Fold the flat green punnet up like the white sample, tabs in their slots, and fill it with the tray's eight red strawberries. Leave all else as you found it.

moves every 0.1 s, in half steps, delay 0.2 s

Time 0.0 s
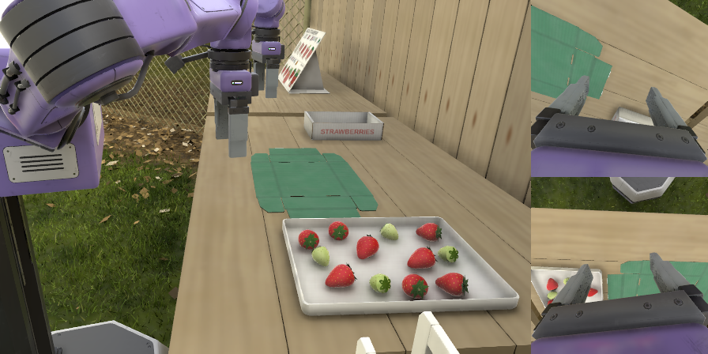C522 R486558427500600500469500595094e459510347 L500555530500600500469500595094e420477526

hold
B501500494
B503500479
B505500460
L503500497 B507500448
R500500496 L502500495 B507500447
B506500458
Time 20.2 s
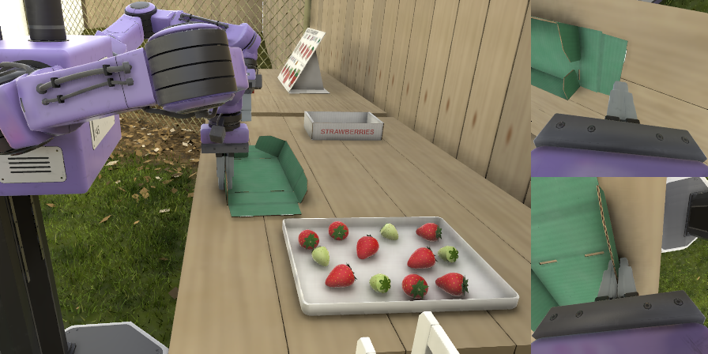C522 R480591458500600500401500487005e479518376 L488575537505594466488535593000e408513586

R500496500510500502500 L502508499
R502488499517500504500e493520462 L503520497501500502500
R501482497523500503500 L504540490
R501482497523500503500 L504558483e520510500
R499484498519500503500 L502570475e526512500
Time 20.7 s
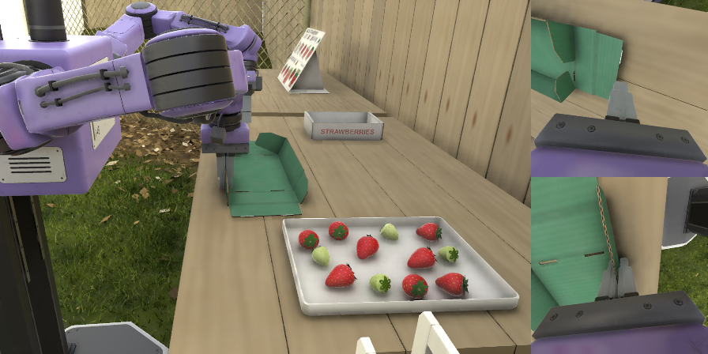C522 R481590458499600507401500487005e478520371 L488578536504594466488534593000e409513586

R500490500514500503500 L504570468497500499500
L505546456488500498500
L508518442481500497500
R500502500498500501500 L510486431483500496500
R500506500491500499500 L509468424490500498520
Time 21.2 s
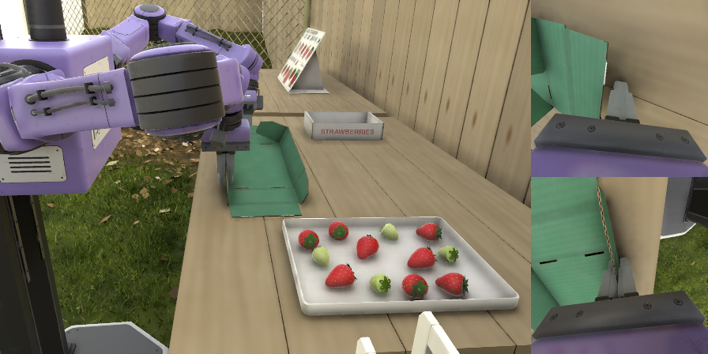C522 R481588458498599516401500487005e477523366 L489589529504592462488538592000e414515585

R499512503484500498500 L508466431
R499516503477500497500 L509474444498500501534
R498518501475500498500 L506486458
R500516500477500497500 L505490470
R500510500481500497500e509490537 L503470481e502492495
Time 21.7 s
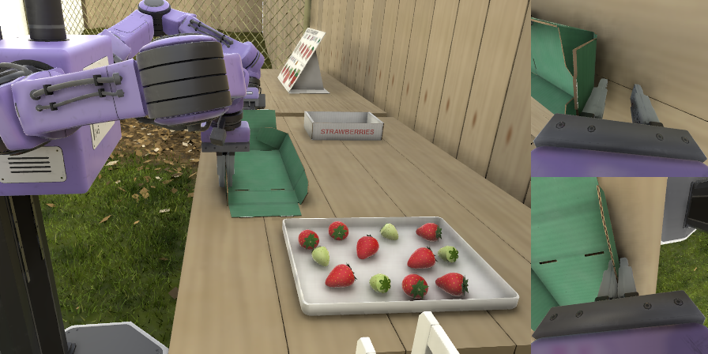C522 R481590458499600505401500487005e479520372 L491584517505591458488542590040e420510581

L502448484
L505448465
R499502498 L508466442
R499502498500498500500 L510496426500500500500
R499502498503498501500 L510516426500500500504
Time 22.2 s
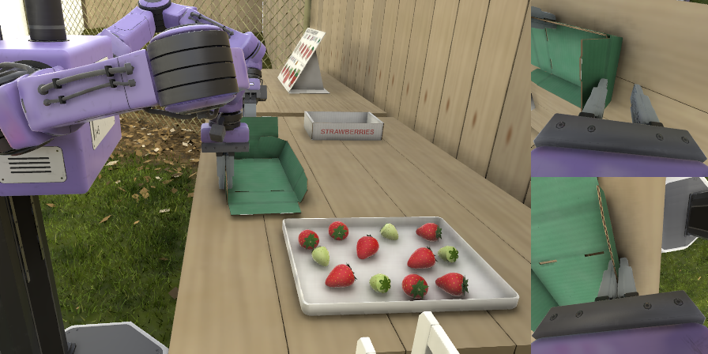C522 R481591458500600499401500488005e480519376 L491577511505591458488542590040e421506579

L505524450502500499500
L501524478506500499500
hold
L499514503
R501500502
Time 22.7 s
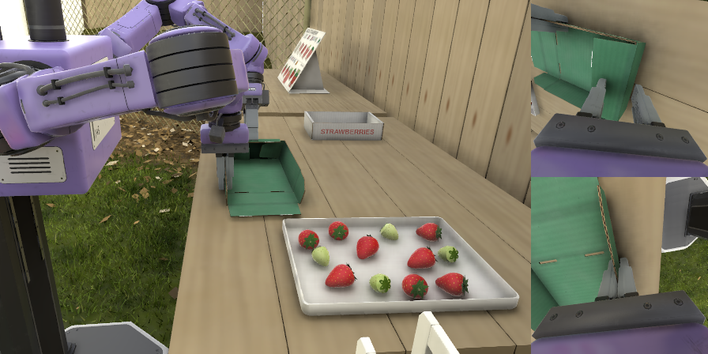C522 R480591457500600500401500487005e479519376 L493579502505592460488540591044e428502573

hold
hold
hold
hold
R501500502501498502540
R501500502501498502540
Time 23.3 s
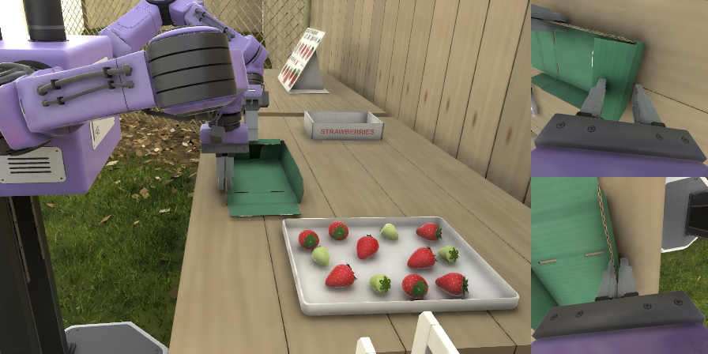C522 R480591457500600500401500487005e479519376 L493580502505592460488540591044e428502573

R501500502501500502527
hold
R500500500500500500500
hold
hold
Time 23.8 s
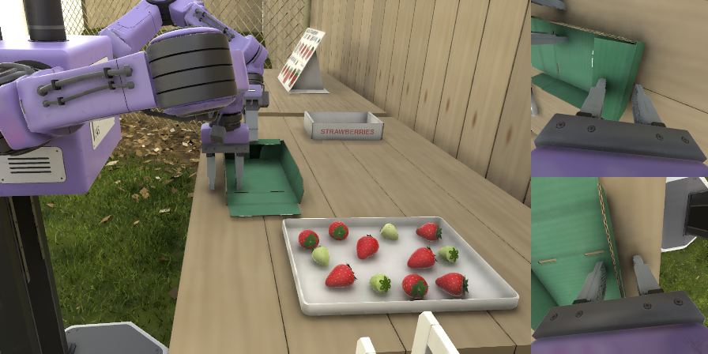C522 R480591458500600500401500487050e479519376 L493580502505592460488540591044e428502573

hold
R502476499
R502432499
R517404504e484456494
R543402508 Le504504500
R575428514
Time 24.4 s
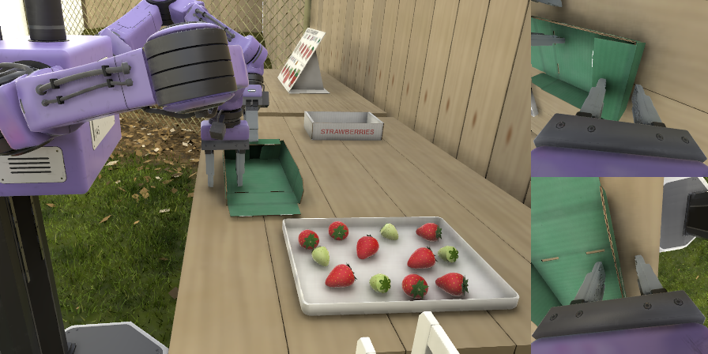C522 R481585458500600500401500487050e478515375 L493580502505592460488540591044e428502573

R607458517
R629482521e516514537 L500506504
R638496522e520526548
R630514521e521532550
R611538516e521542545
